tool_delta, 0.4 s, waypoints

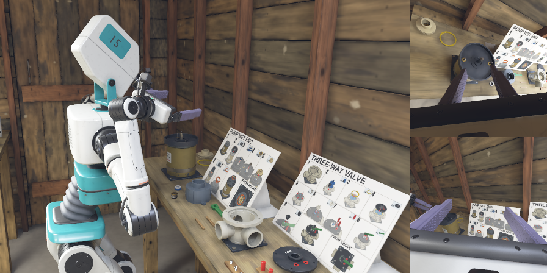R -74 193 1156, 52 7 85, 79 33 -51, 128. L -212 331 1794, 66 73 -15, 42 -53 -74, 57. Base. Camera 656, 1 25 97, 100 -2 0

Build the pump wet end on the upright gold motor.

R500500500 L457614566493479552500
